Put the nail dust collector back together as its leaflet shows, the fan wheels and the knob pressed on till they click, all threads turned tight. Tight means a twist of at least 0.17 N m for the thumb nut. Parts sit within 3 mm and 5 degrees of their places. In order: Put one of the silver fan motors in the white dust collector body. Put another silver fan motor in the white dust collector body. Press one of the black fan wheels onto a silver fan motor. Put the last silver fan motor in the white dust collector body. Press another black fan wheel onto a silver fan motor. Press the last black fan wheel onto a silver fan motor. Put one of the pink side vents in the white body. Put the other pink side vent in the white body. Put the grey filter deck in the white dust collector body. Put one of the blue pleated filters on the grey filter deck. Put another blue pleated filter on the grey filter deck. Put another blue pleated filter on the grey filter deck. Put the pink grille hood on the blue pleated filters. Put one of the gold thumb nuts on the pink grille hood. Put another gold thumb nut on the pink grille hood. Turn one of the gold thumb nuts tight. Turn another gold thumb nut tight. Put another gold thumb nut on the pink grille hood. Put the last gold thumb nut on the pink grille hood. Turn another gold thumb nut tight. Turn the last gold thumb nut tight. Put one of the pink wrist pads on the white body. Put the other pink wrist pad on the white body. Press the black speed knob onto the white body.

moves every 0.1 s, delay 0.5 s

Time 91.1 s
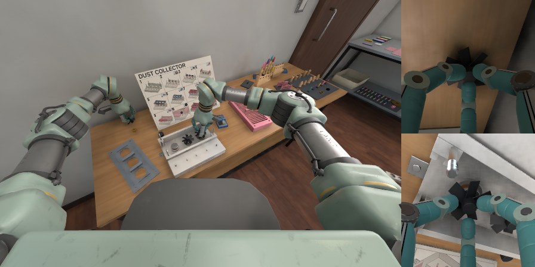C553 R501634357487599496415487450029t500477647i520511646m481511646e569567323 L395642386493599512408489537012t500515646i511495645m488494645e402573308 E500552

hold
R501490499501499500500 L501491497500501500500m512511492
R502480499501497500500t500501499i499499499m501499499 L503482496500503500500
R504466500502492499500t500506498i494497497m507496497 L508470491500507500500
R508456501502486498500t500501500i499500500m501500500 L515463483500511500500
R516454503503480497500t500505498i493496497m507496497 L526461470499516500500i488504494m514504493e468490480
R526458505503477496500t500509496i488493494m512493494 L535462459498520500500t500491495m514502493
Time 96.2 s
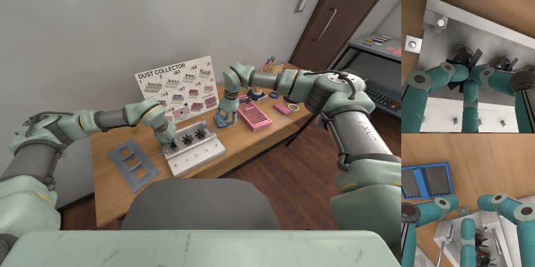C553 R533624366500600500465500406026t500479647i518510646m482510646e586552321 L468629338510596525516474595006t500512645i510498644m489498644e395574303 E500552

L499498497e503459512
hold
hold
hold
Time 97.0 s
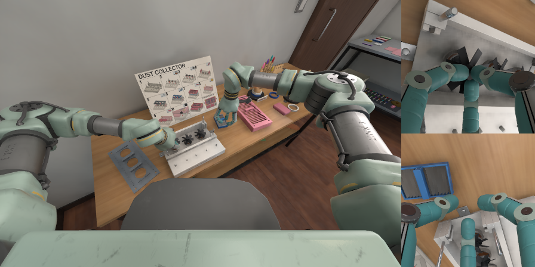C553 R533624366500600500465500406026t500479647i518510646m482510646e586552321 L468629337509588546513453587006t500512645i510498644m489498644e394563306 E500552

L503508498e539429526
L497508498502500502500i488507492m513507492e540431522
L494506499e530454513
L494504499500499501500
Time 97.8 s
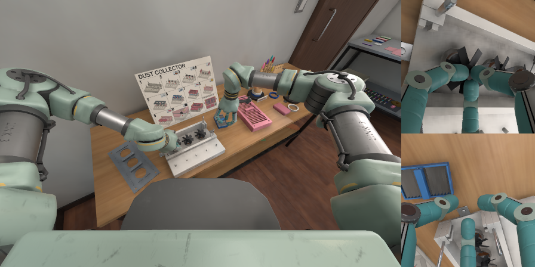C553 R533624366500600500465500406026t500479647i518510646m482510646e585552321 L469632336508587549515450586006t500512645i510498644m489498644e406543313 E500552

hold
hold
L500500499500504500500
L499500499500509500500e484510493
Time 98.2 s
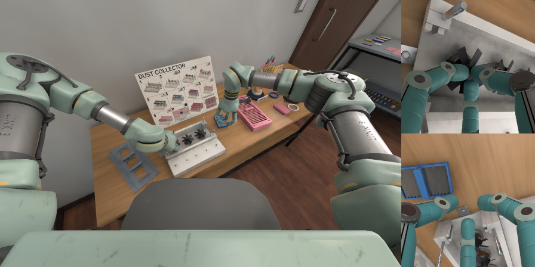C553 R533624366500600500465500406026t500479647i518510646m482510646e586552321 L468633336508587549514451586006t500512645i510498644m489498644e408539314 E500552

L498501499500513500500e476514489
L498502499500514500500
L498503499500511500500e482514491
L499503500500508500500
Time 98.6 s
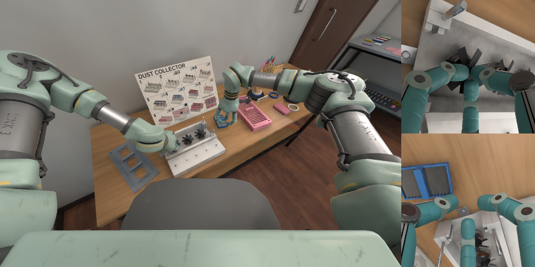C553 R533624366500600500465500406026t500479647i518510646m482510646e586552321 L468633336508587549515451586006t500512645i510498644m489498644e408539314 E500552

Le492510496
L500501499
L500500499
Lt500487492i488506493m512507493
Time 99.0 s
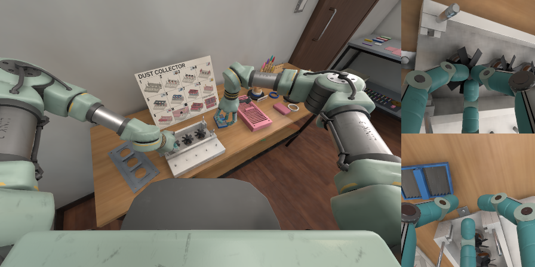C553 R533624366500600500465500406026t500479647i518510646m482510646e586552321 L468634337514587547526451583006t500512645i510498644m489498644e402542311 E500552

hold
hold
L500497499t500493497i494503497m506504497
L500495499499500500500t500500501i500501500m501500500e498502498
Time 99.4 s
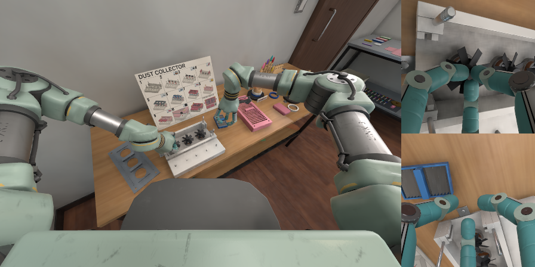C553 R533624366500600500465500406026t500479647i518510646m482510646e586552321 L468635337516587546529451582006t500512645i510498644m489498644e400545310 E500552

L501493500494498502500t500502500i501500500m499499500e498501499
L501492502488496503500t500500499m501500499e505493502
L501493504482494505500t500502499i501499499m500499499e512485506
L502494505478493506500t500501500i500500499m501500500
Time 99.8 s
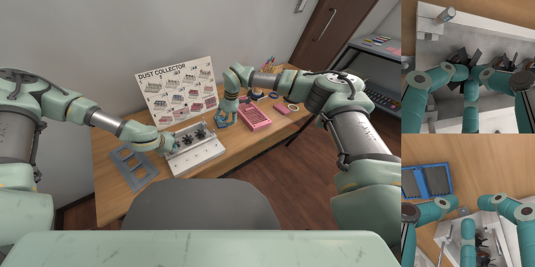C553 R533624366500600500465500406026t500479647i518510646m482510646e586552321 L468635337516587546529451582006t500512645i510498644m489498644e400545310 E500552

L503497505476492506500t500507501i507495501m493495501
L504499505475492506500t500508501i508493502m491492501
L503501505475491506500t500507501i507493502m490491501
L503502504476492506500t500504501i504495502m495494501
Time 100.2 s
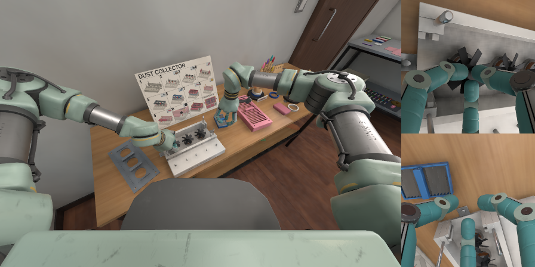C553 R533624366500600500465500406026t500479647i518510646m482510646e586552321 L468634337512591539527459587009t500513645i511497644m488498644e400543310 E500552

L503502502482494504500m499498501
Li502498501
hold
Lm501500500
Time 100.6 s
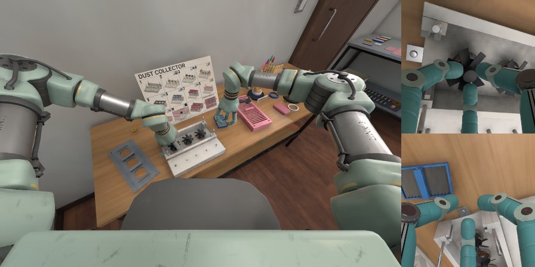C553 R533624366500600500465500406026t500479647i518510646m482510646e586552321 L468634338504599516522484596026t500521646i518491645m480490645e407539314 E500552

hold
hold
L500500499
L500501500t500496500i497502500m503502500
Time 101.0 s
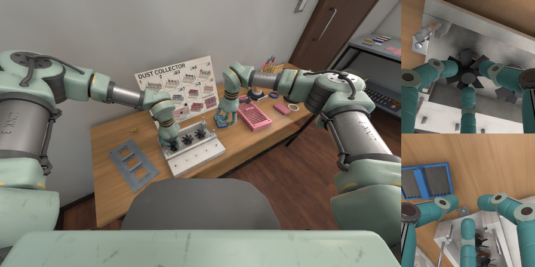C553 R533624366500600500465500406026t500479647i518510646m482510646e586552320 L468634339500600500517500599031t500523646i520489646m479488646e411540316 E500552

Lt500490500i491505500m509505500
Lt500497498i495503498m505503498
Lt500491496i488507494m512507494
Lt500487493i483510490m518510490
Lt500486494i484509491m517510491
Lt500488495
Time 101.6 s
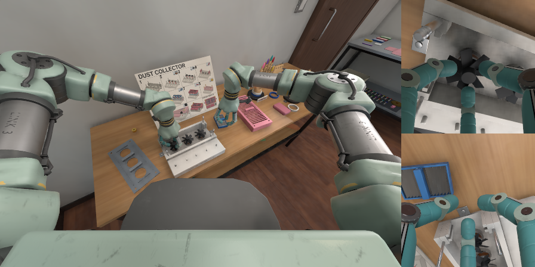C553 R533624366500600500465500406026t500479647i518510646m482510646e586552321 L468635339500600500517500599028t500521646i519489646m480489646e412540316 E500552

hold
L500499499
hold
hold
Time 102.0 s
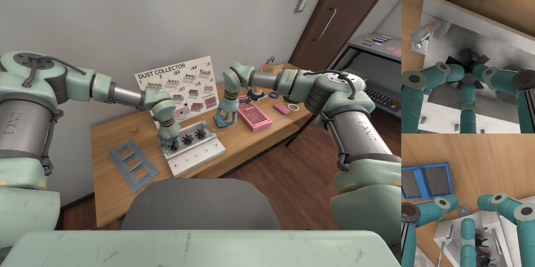C553 R533624366500600500465500406026t500479647i518510646m482510646e586552321 L468635339500600500517500599012t500513644i512494644m487492644e412540316 E500552

L500501499
L500503499
L500506499
L500510499
L500514498499500501500
L500518498
L499518499
hold
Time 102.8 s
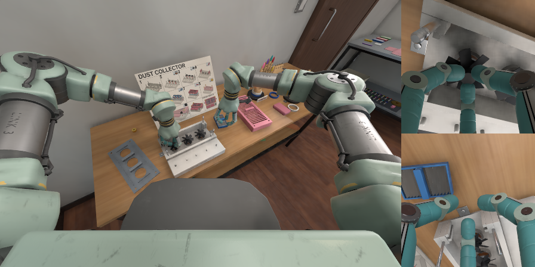C553 R533624366500600500465500406026t500479647i518510646m482510646e586552321 L468635339500600500517499599011t500513645i512493644m487492645e412540316 E500552

R500500501 L499518498
hold
hold
L499508498t500493497i488507495m512508495
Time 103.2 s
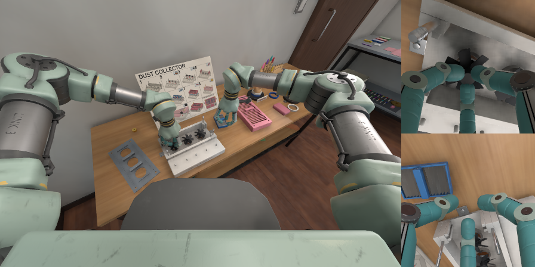C552 R533624367500600500465500406026t500479647i518510646m482510646e585552322 L469636340500600501517499599011t500512644i512493644m488492644e412541318 E500552

L499501498t500498499i496503498m504503498
L499499498t500501500i501500500m499500500
Lt500502500i502499500m498499500
L500499498500500500500t500503500i502499500m498499500
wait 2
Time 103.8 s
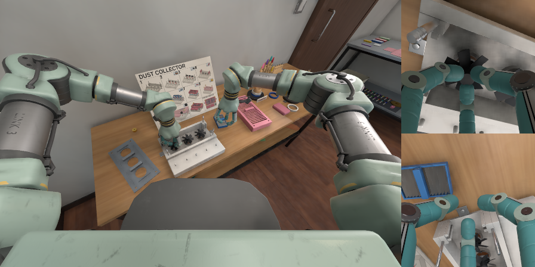C552 R533624367500600500465500406026t500479647i518510646m482510646e585552322 L468636340500600501517499599011t500512644i512493644m488491644e412541318 E500552

L500499498
Lm499499501
hold
hold
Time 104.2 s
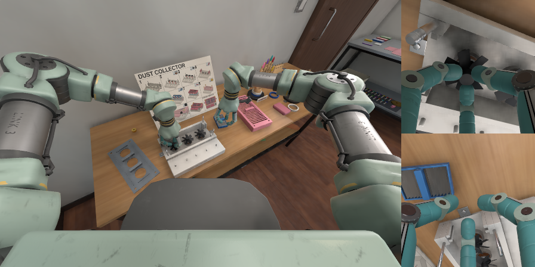C553 R533624366500600500465500406026t500479647i518510646m482510646e586552320 L468635339500600500517500599016t500514644i514491644m486490644e412540316 E500552

L499500498
Lm498499501
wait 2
Lm499498501
hold
Lm499497501
R500496498 L500495499
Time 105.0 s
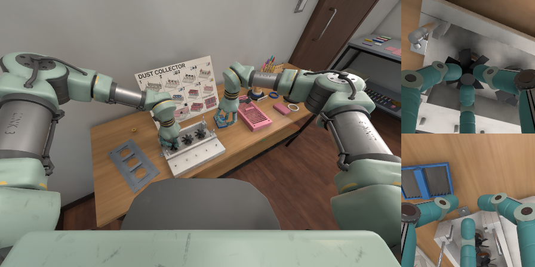C553 R533624366500600500465500406026t500479647i518510646m482510646e586552321 L468636339500600500517500599017t500515644i514491644m485491644e412541316 E500552

R499491496 L500488498
R498484494 L502475498500501500500t500503502i501500501m498500501
R497477492 L507461498500503500500t500498500i495503498m506506498
R498475492 L517454497500504500500t500492497i488507494m513510493
R498478493 L531454495500505500500t500504502i504498503m497499502
R499484494 L546462493500506500500
L560473491500507500500
